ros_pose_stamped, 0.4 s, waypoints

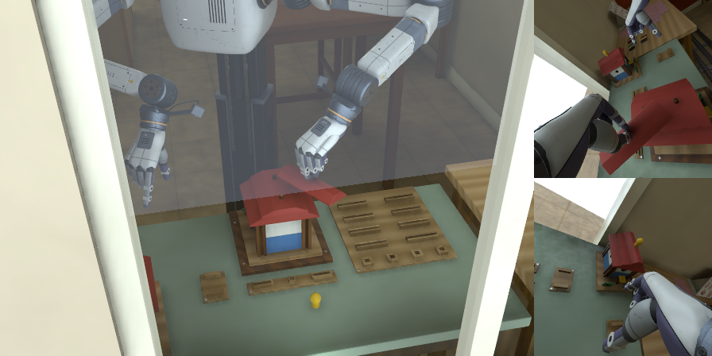R 558 25 200, 0 0 -100, 100 0 0, 66, tips 15 -9 124, 15 100 125, 6 43 74, -10 40 66, -21 39 59. L 454 365 231, 3 -1 -100, -77 64 -3, 0, tips 16 -37 125, 16 -55 126, 6 -45 63, -10 -43 56, -22 -42 51. Base. Camera 1617 663 1066, -77 -27 -57, -30 95 -4
right_pose: {position: {x: 0.5576, y: 0.0252, z: 0.1999}, orientation: {x: -0.707, y: -0.707, z: 0.000, w: 0.000}}
right_gripper: {position: 0.0656}
right_thumb: {thumb_x: 0.0151, thumb_y: -0.0088, thumb_z: 0.1241}
right_index: {index_x: 0.0153, index_y: 0.1003, index_z: 0.1255}
right_middle: {middle_x: 0.0064, middle_y: 0.0435, middle_z: 0.0738}
right_ring: {ring_x: -0.0096, ring_y: 0.0401, ring_z: 0.0658}
right_little: {little_x: -0.0213, little_y: 0.0394, little_z: 0.0594}
left_pose: {position: {x: 0.4537, y: 0.3648, z: 0.2312}, orientation: {x: -0.423, y: 0.906, z: -0.012, w: 0.009}}
left_gripper: {position: 0.0000}
left_thumb: {thumb_x: 0.0158, thumb_y: -0.0374, thumb_z: 0.1247}
left_index: {index_x: 0.0160, index_y: -0.0553, index_z: 0.1259}
left_middle: {middle_x: 0.0063, middle_y: -0.0453, middle_z: 0.0631}
left_ring: {ring_x: -0.0099, ring_y: -0.0427, ring_z: 0.0560}
left_little: {little_x: -0.0220, little_y: -0.0420, little_z: 0.0513}
base: {forward: 0.0000, left: 0.0000, turn_left: 0.000}

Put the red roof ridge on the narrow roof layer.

right_pose: {position: {x: 0.5584, y: 0.0248, z: 0.2001}, orientation: {x: -0.707, y: -0.707, z: 0.000, w: 0.000}}
right_gripper: {position: 0.0661}
right_thumb: {thumb_x: 0.0157, thumb_y: -0.0088, thumb_z: 0.1240}
right_index: {index_x: 0.0150, index_y: 0.1016, index_z: 0.1249}
right_middle: {middle_x: 0.0063, middle_y: 0.0435, middle_z: 0.0734}
right_ring: {ring_x: -0.0096, ring_y: 0.0401, ring_z: 0.0659}
right_little: {little_x: -0.0211, little_y: 0.0395, little_z: 0.0594}
left_pose: {position: {x: 0.4400, y: 0.2923, z: 0.2362}, orientation: {x: -0.280, y: 0.960, z: -0.016, w: 0.007}}
left_thumb: {thumb_x: 0.0161, thumb_y: -0.0474, thumb_z: 0.1217}
left_index: {index_x: 0.0181, index_y: -0.0455, index_z: 0.1227}
left_middle: {middle_x: 0.0062, middle_y: -0.0450, middle_z: 0.0636}
left_ring: {ring_x: -0.0101, ring_y: -0.0425, ring_z: 0.0561}
left_little: {little_x: -0.0211, little_y: -0.0404, little_z: 0.0527}
